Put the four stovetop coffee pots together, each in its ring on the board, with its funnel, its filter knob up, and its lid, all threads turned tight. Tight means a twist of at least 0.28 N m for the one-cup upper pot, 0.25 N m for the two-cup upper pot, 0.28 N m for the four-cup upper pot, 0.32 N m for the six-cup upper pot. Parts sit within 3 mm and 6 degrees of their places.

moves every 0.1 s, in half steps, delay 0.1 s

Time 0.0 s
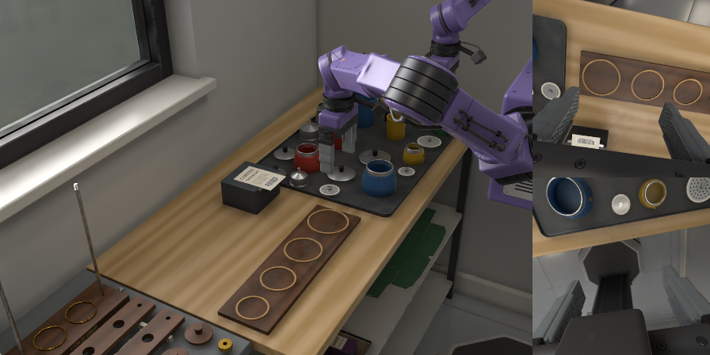C531 R602669617500600500553500585094e670593661 L532674558500600500447500416094e556598480

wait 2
L502502504
L503508509504502501500
L505514518508504498500e498500506
L506520526511508498500e498498511
L508524535513510499500e497496515
L508528542517510500500e494498515
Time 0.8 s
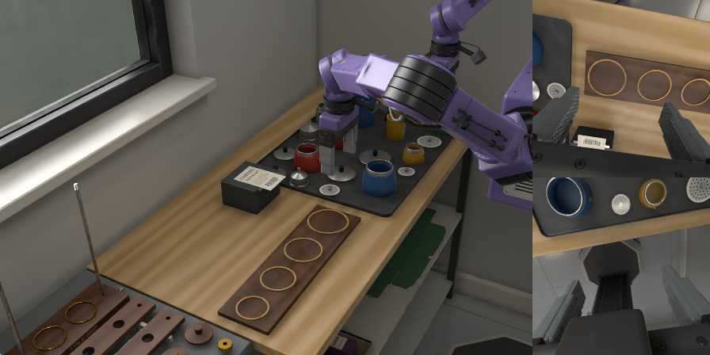C531 R602670617500600500553500585094e670593661 L533676560501600504445504417094e555597481

L510532548522512500500e495498518
L511536554526514501500e495498518
L512538560528518502500e492500522
L513538562531520504500e493500524
L514538568534520507500e492500526
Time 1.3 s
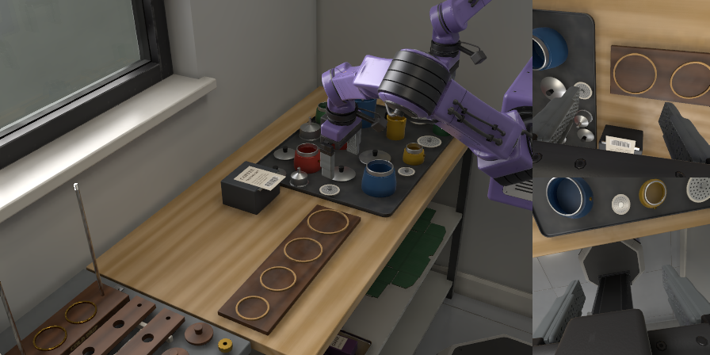C531 R602670617500600500553500585094e670593661 L535684572502598520436517425094e554597486

L517536570538522509500e491502528
L516534572541524511500e491502530
L516530572543524515500e492504533
L517526570544524518500e491504535
L521520568545524519500e489506536
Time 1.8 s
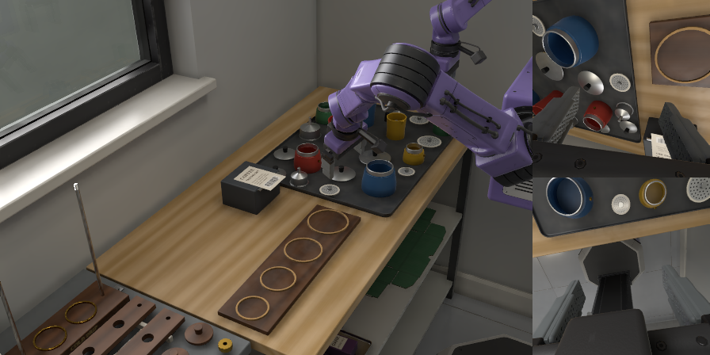C531 R602670617500600500553500585094e670593661 L539693590501586550421531448094e551598495

L523514562546524522500
L523508558549522524500
L524500550549520524500e492510540
L524492543549516527500e491512538
L523488533547512527500e491514538
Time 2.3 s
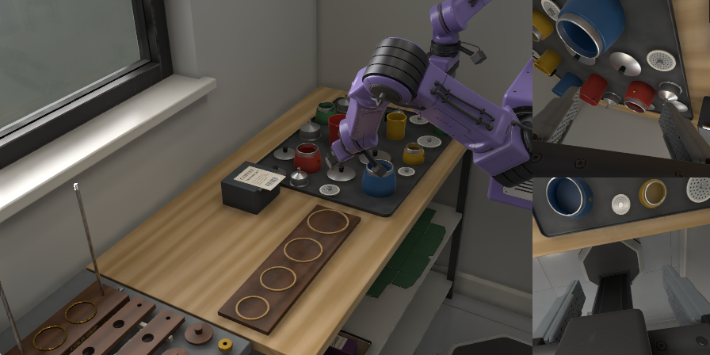C531 R602670617500600500553500585094e670593661 L545695604499562578408530475094e549599505

L522484525547510527500e493514541
L522482518545506526500e493516541
L520478509543502525500e493518541
L516476501542498524500e494518540
L512474494538496522500e495520538
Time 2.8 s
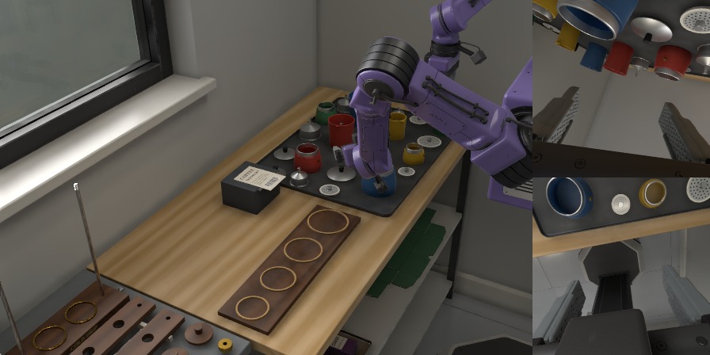C531 R602669617500600500553500585094e670593661 L550691608494530595402516489094e548603514

L506476487535494519500e495520535
L505476482532490517500e496520534
L501480477529488515500e497520532
L498482474527486514500e498520530
L495486475523486513500e498518528
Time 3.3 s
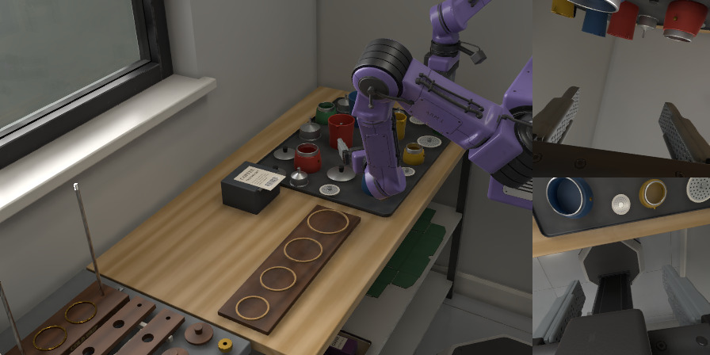C531 R602670617500600500553500585094e670593661 L551686605486506599401505486094e548606521

L495488475518484510500e499516523
L493490475514486507500e499514519
L492492477513486506500e499514519
L492494480511488505500e499512516
L494496484508490503500e499510512
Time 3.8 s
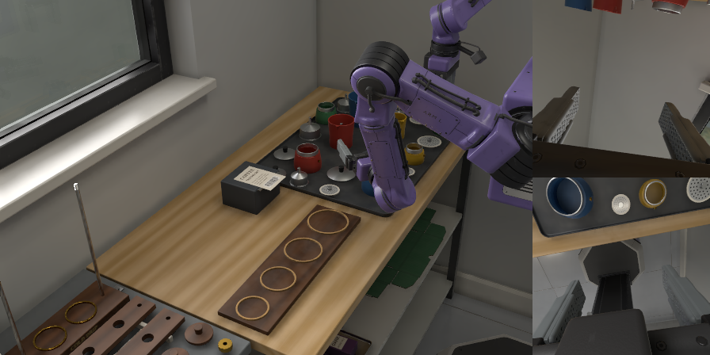C531 R602669617500600500553500585094e670593661 L549684599474490596403500474094e548609527

L496498488506494502500e499508509
L498498492504496501500e499504504
L498500496
L498500499500498500500
hold
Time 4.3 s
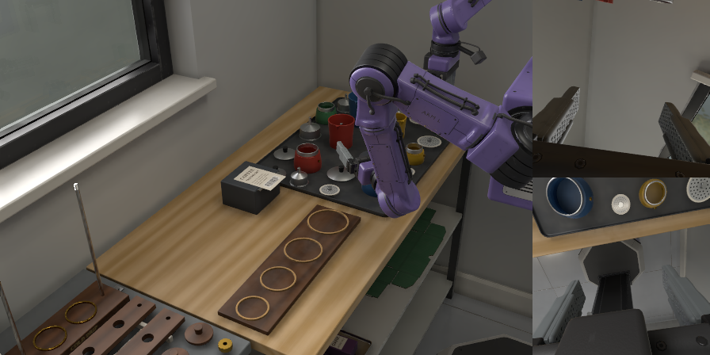C531 R602670617500600500553500585094e670593661 L548683597470486594405500470094e547611528

hold
hold
B499500503
B495500514
B488500532
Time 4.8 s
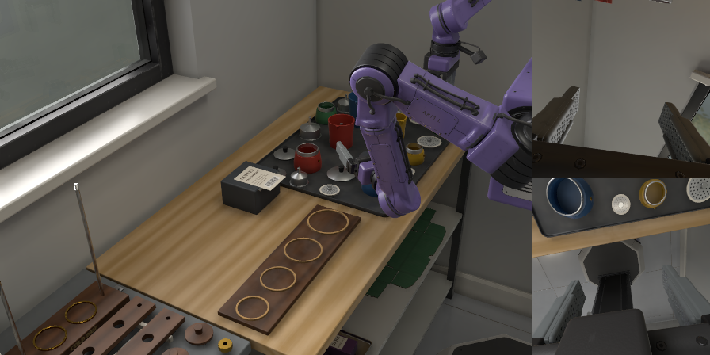C531 R602670617500600500553500585094e669593660 L548683596469486594405500469094e549610526

R501498496 L502498494 B483499548
B481499553
B483499546
B489500529
L498502506 B496500513
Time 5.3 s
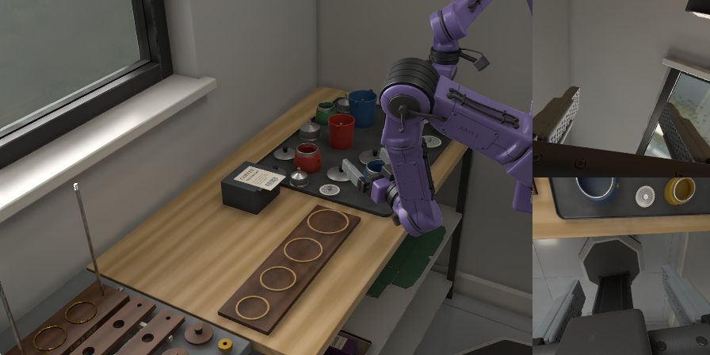C531 R599669603500600500540500592094e659593657 L549683574455486588411500455094e559610507

R498502506 L497502508 B501500513
B504500528
B507500546
B508500559
R498500496 B508500566
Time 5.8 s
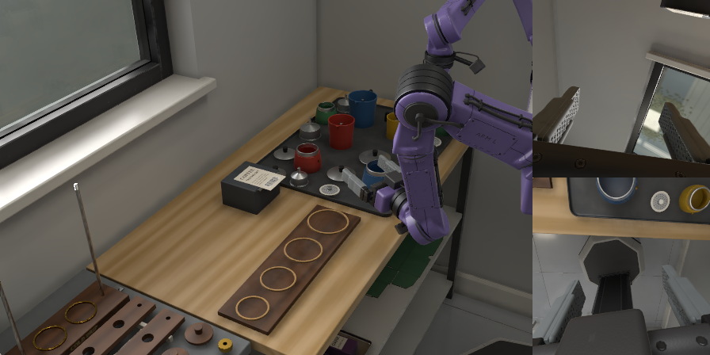C531 R593669598500600500531500595094e648593657 L546683565447486584415500447094e562610497

L499500497 B509501568
B509500564
B507500554
B505500541
L502500504 B503500525
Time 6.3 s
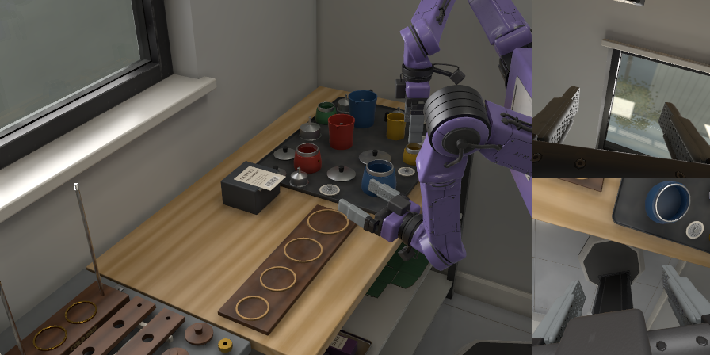C531 R576670579500600500506500600094e614593650 L539683535428486568431500427094e573610473

hold
R502500504 L501500506
hold
hold
hold
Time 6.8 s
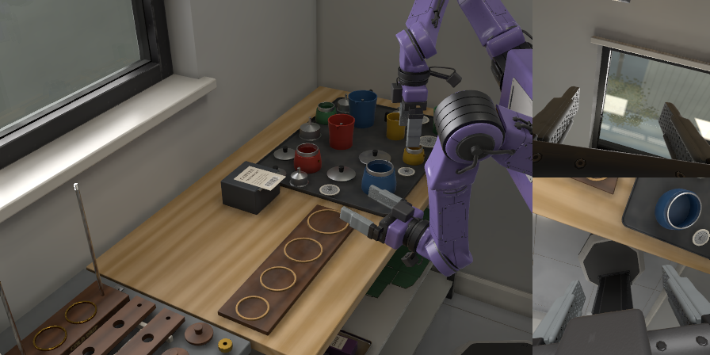C531 R575670577500600500503500600094e612593649 L539683532426486566433500425094e574610472

R484504547501510496500
R470510596500520490500e530544562
R470522632499526487500e544564581
R479534639497526486467e549574580
R497544634499526487500e554598584
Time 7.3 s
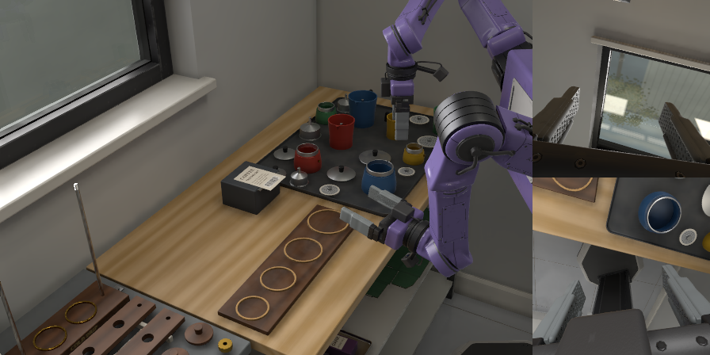C531 R571671591505600499513500599094e617599658 L539683532426486566433500425094e573610472

R515552627499526487500e559632584
R532564619499526487500e569662577
R542572614499526487500e578680559
R554578608498524489500e594682533
R563582602500524490500e609678505
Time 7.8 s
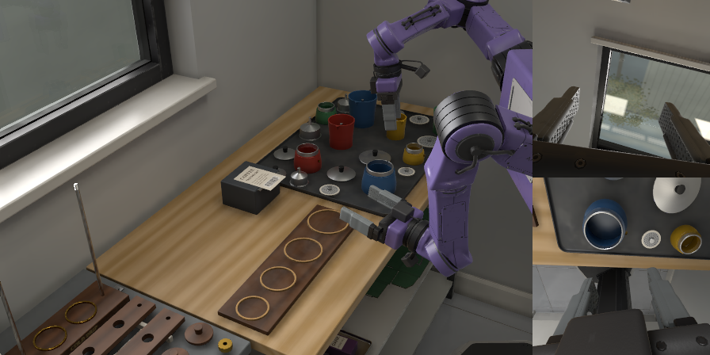C531 R576686622515599493535502594061e636640678 L539683532426486566433500425094e573610472

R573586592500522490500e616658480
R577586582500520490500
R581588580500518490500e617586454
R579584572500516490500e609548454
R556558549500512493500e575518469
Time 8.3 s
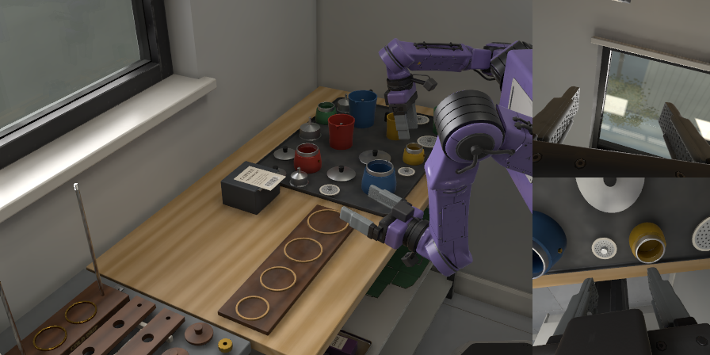C531 R591703641520597487549502587061e659666672 L539683532426486566433500425094e574610472

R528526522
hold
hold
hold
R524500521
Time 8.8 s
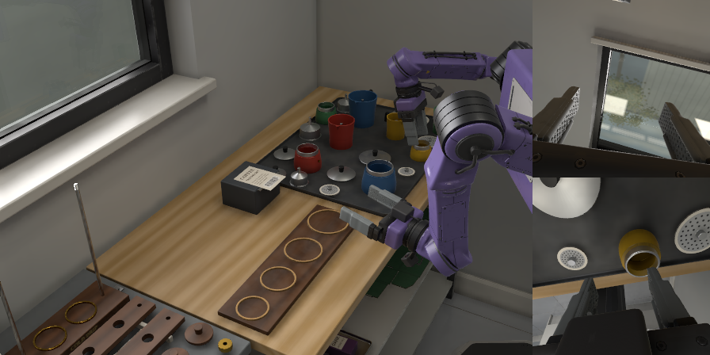C531 R598711647522597486554500584061e668668668 L539683532426486566433500425094e573611472

R544500535e549496478
R539500532e544492482
R520498514
hold
R500500500
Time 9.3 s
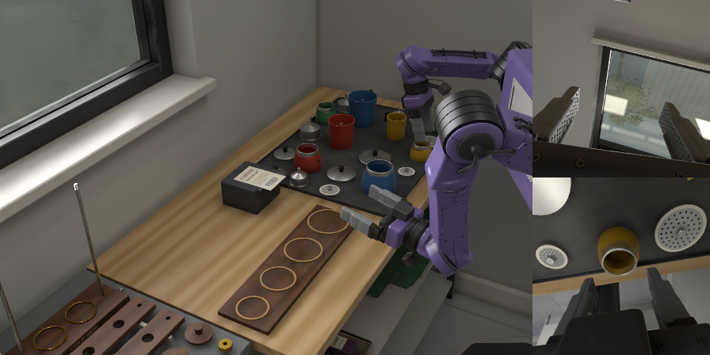C531 R604711652522597486554500584061e675668665 L540683532426486566433500425094e573610472

hold
R502502501
R500514500
R498528499
R498536499e502506497
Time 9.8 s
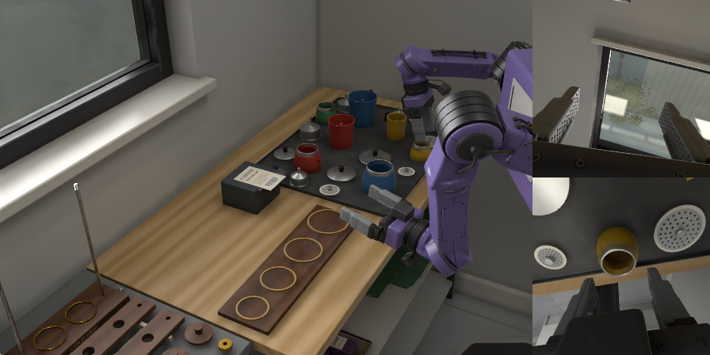C531 R604712652522597486554500584061e675668665 L539683532426486566433500425094e573610472

R500536500
R500528500
R500516500
hold
R500502500500500500460
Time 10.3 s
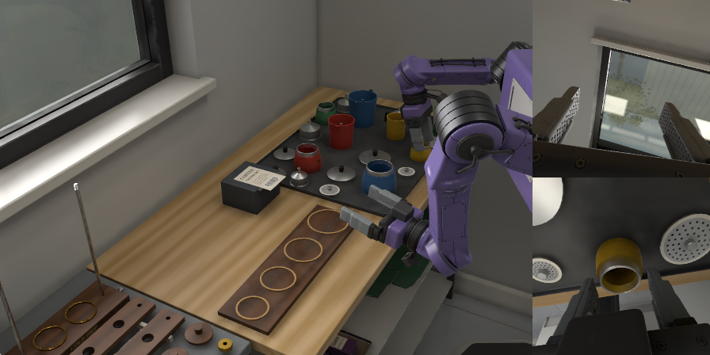C531 R604719652522596486554500584061e675670664 L539683532426486566433500425094e573610472

R500500500500500500460
R500500500500500500460
R500500500500500500490
R500498500500500500490
R498484496500500500490
R491468492
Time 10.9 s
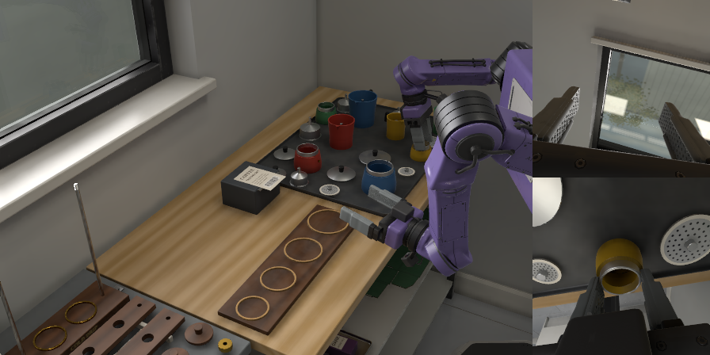C531 R604719652522596486554500584046e675670664 L539683532426486566433500425094e573610472

R473454472500498500500
R455444452500496500500
R436438431500494500500
R423434418500494500500
R417436409499494502500
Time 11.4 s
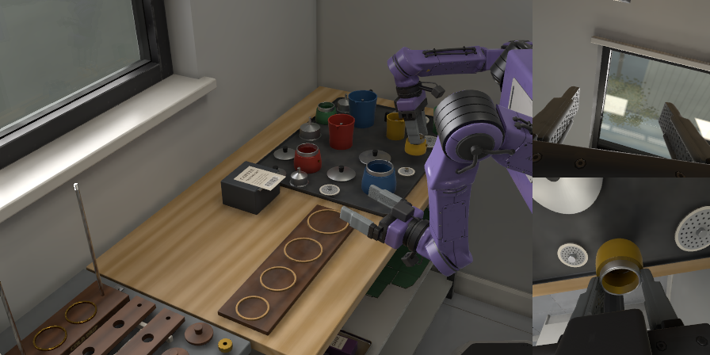C531 R595707642523597487551499586046e659657674 L539683532426486566433500425094e573611472

R414442406499494502500
R412458403499494502500
R408472400
R405486398499496502500
R404494397498494503500
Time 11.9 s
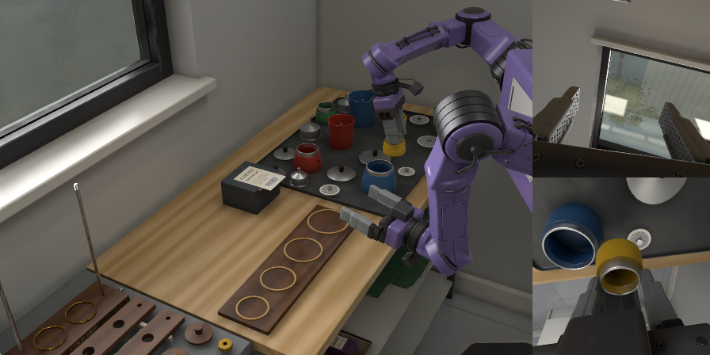C531 R574697620524596489548499588046e625633675 L539683532426486566433500425094e573611472

R402500396498492503500
R402504396498494503500
R405514398498494503500
R406526401498494503500
R409540403499494502500e399514403
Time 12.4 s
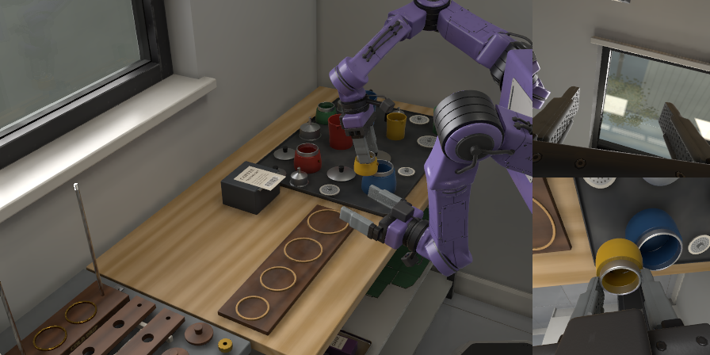C531 R552698596524596490542499591046e594622656 L539683532426486566433500425094e573610472

R409550403499494502500e407530399
R411556404e416540393
R416554410498496503500e431544396
R443536439
R472516473499498504500
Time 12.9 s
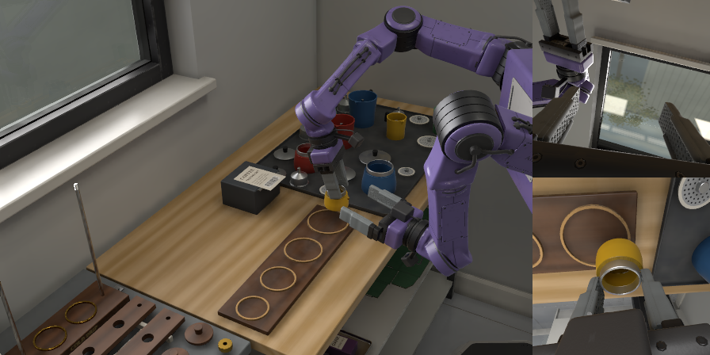C531 R532710574526596490539499592046e576630632 L539683532426486566434500425094e573610472

R492502497
hold
hold
hold
hold
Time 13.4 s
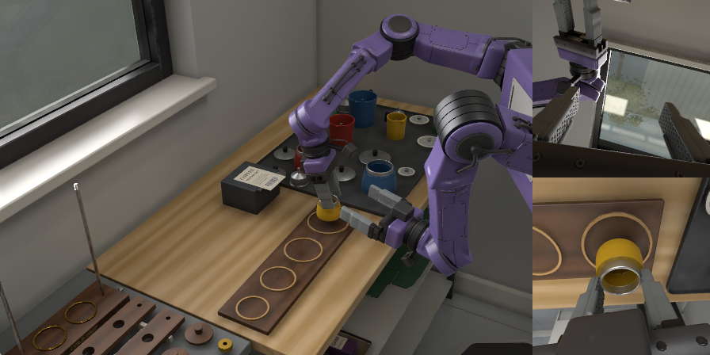C531 R531711573524597490538500592046e576630632 L539683532426486566433500425094e573610473

R499498502
R499498502
hold
hold
hold
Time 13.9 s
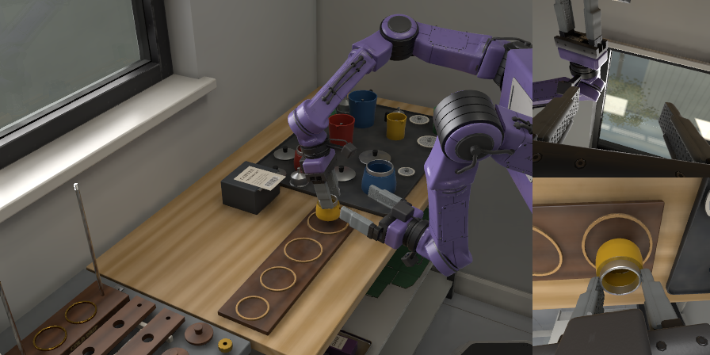C531 R530711573524597490538500592046e576630632 L539683532426486566433500425094e573610473

R501514498498500499500
R501528498
R500532500
R498524499
R500514500
hold
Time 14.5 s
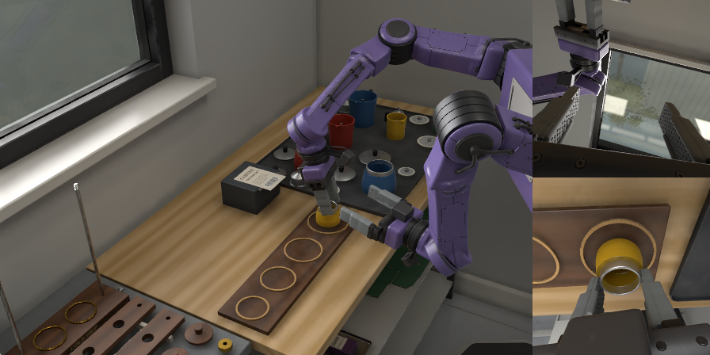C531 R530716573525596489538500592046e575633631 L539683532426486566433500425094e573610473

R500502500
R500500500500500500515
hold
hold
hold
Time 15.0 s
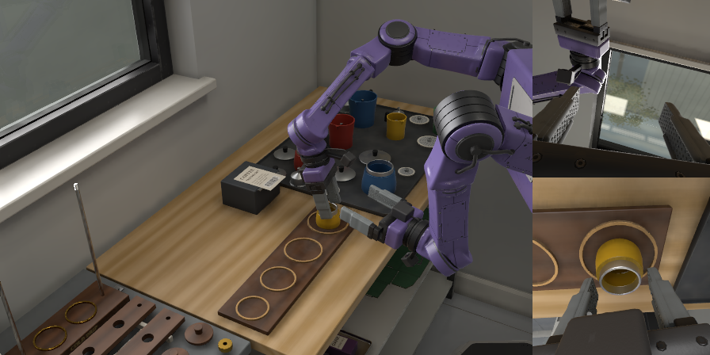C531 R530717573525596490538500592061e575633631 L539683532426486566433500425094e573610472

R500496500
R502478504
R507460515e511480520
R521456544502500501500e526476550
R534462574502500504500
R548474603502500504500
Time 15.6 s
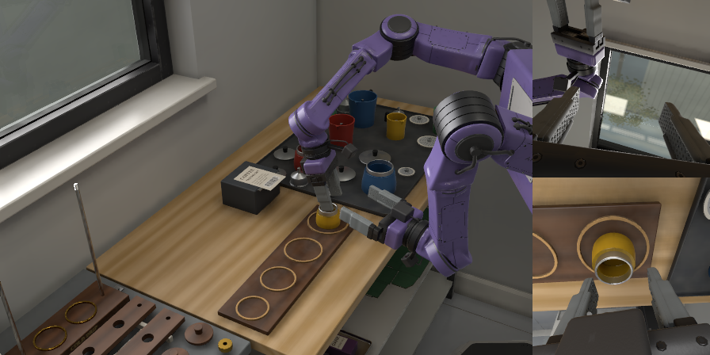C531 R532710577524597490538500592061e579629639 L539683532426486566433500425094e573610472

R557482622502500504500e577484607
R563486631502500504500e590494609
R563486634504500505468e601502604
R563486634504500505500e609506592
R563486634504500505500e616522585
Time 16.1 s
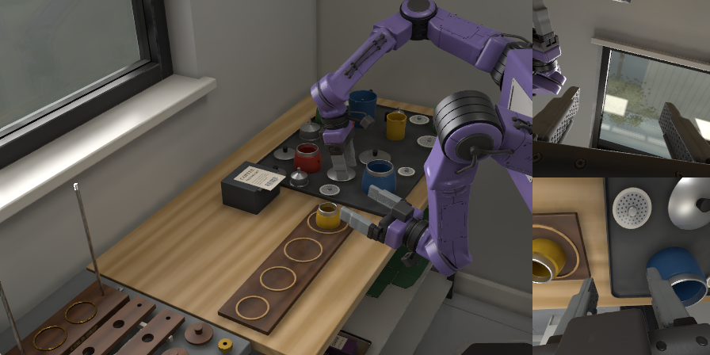C531 R545706606518598491538501592040e600627663 L539683532426486566433500425094e573610472

R563488634504500505500
R563488634504498505500
R563492634505498503500
R563494634505500503500
R563496634505500503500
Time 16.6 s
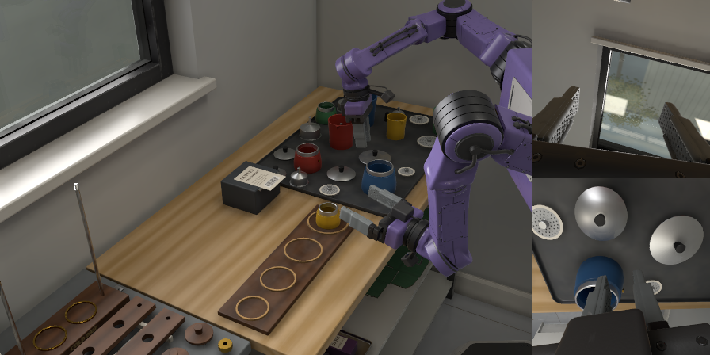C531 R558703634513599493538502593029e624635675 L539683532426486566433500425094e573611473

R563500634504500505500
R563504634505500506500
R562508635507500505500
R562512635505500503500
R562514635505500503500
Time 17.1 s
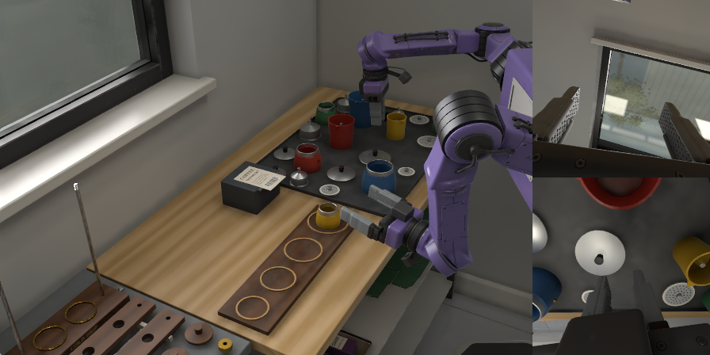C531 R574703667507600495538501592029e655656675 L539683532426486566433500425094e573610473

R565514635505500503500
R565514635507500505500
R563516634505500506500e532540478
R563520634504500505500e521540480
R559534629504500505500e509538484
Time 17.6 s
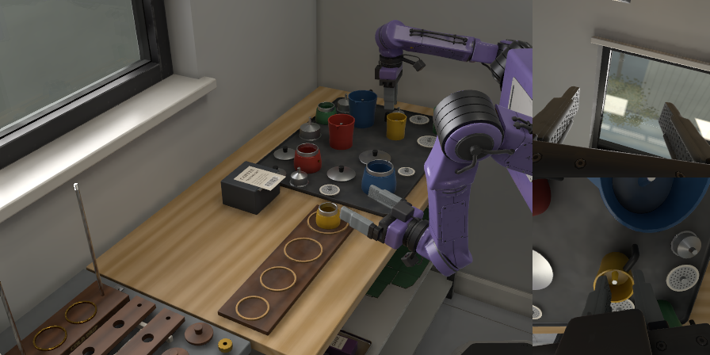C531 R588707698503600498538501592029e665666670 L539683532426486566433500425094e573611472

R554546615505500503500e499534487
R537538577
hold
R506504509
R502500501502500501500
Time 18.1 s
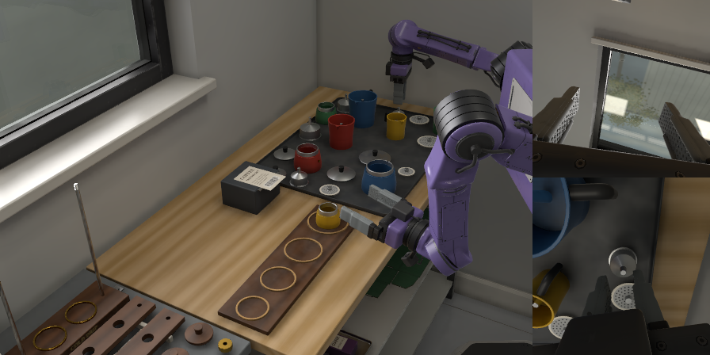C531 R597714717500600499538500592029e665670669 L539683532426486566433500425094e573610473

hold
hold
R499526502
R499548502
R500548500
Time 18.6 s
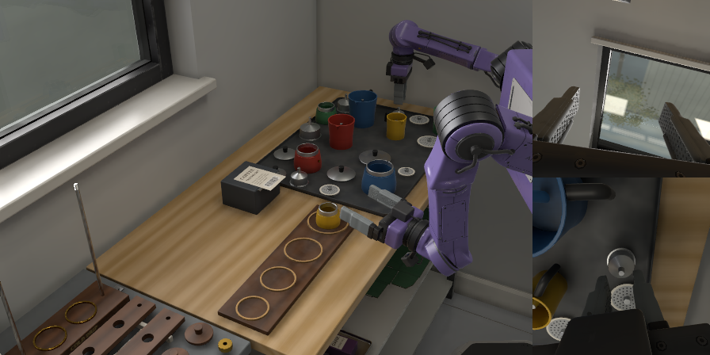C531 R597716717500600500538500593029e665671668 L539683532426486566433500425094e573610472

R500526500
R500508500
R500502500500500500471
R500500500
hold
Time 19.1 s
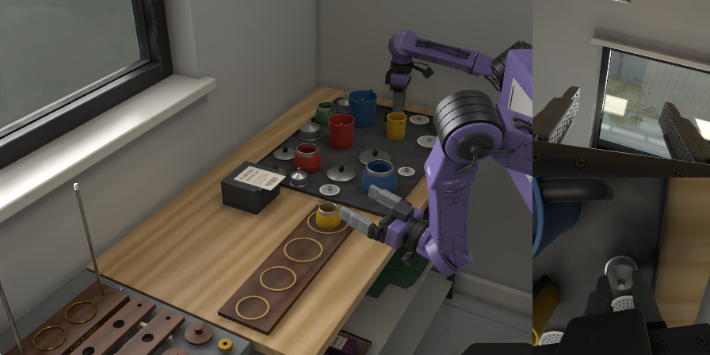C531 R597721717500600500538500592011e665672668 L539683532426486566433500425094e573610472

hold
R500496500e499506497 L500502507
R499482497e498502499 L494510544
R496464492 L490518585
R490440479500498500500 L488524616
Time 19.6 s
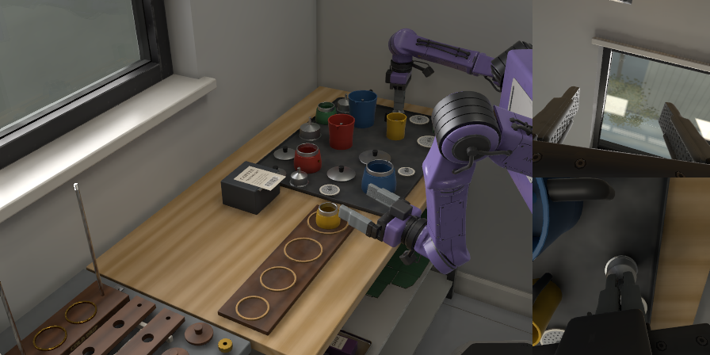C531 R597718716500600500538500592007e665672668 L538685539426486566433500425094e572613477

R481424460500496500500 L488526623500500500484
R471414436500492500500e503466514 L488526623
R461418415498490499500e497464515 L489524614
R450434397498488499500e491466516 L494516579499502497500
R444452384498488499500e486466517 L498508538
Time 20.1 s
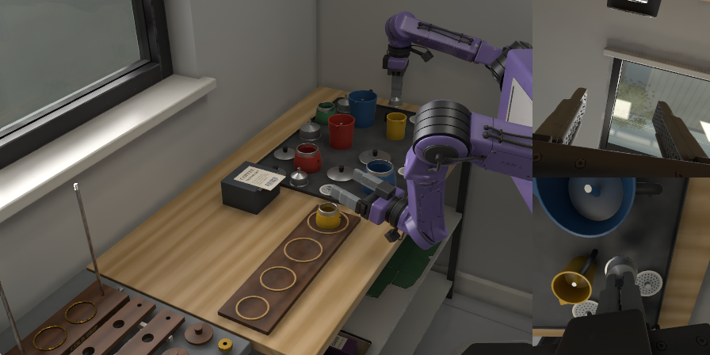C531 R590701702500600501533499595007e666665670 L535690566426485566433500425078e569623492

R441466374498488499500e478466518
R441470371498488499500e469464520
R441472371497486501500e459462520
R441472371497486501500e446458521
R441474371497486501500
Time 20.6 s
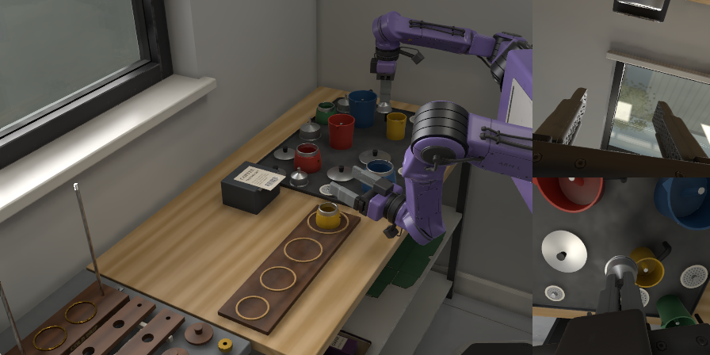C531 R577694676500600501524499597007e660658674 L536690567426486566433500426078e569624492

R439472370497488501500
R439472370497486501500
R441472371497486501500
R441474371499486502500
R441472371499488502500
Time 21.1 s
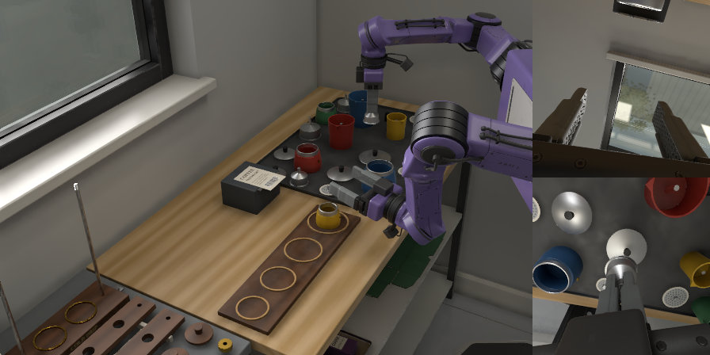C531 R562687643500600500512500599007e638642678 L536691567426486566433500426078e569624492

R439472373499488502500
R438474372497486501500
R439478370497486501500
R439480370499486502500
R439484370499486502500e392448428
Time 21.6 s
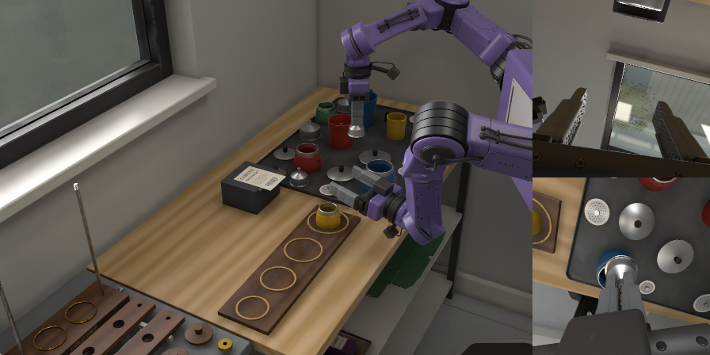C531 R549682617501600500502500600007e616627671 L536691567426486566433500426078e569624492

R439486370499486502500e396460418
R438492367499486502500e402472410
R437494369499488502500e408476400
R438498367499488502500e415488395
R443500375496488502500e427496398
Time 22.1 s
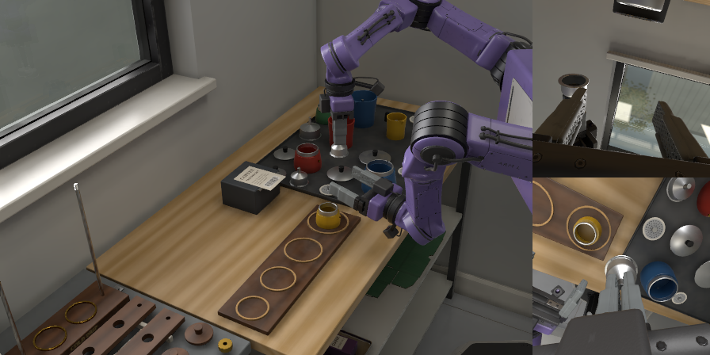C531 R535680587501600501492499600007e592617652 L535691567426486566433500426078e569624492

R461502415498490503500
R481500460
hold
R500500500
hold
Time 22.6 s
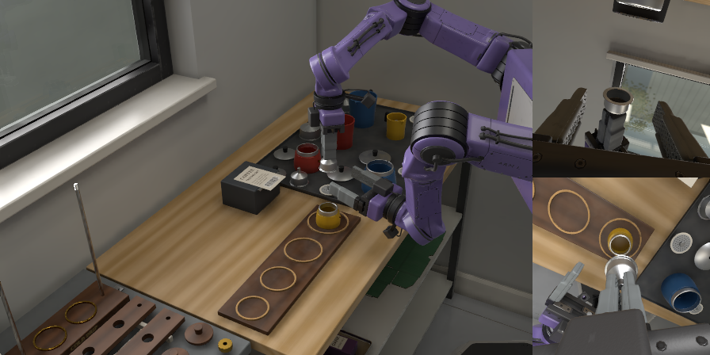C531 R529680574500600500487500599007e582616638 L536691567427486566433500426078e569623492

hold
hold
hold
L498500499
hold
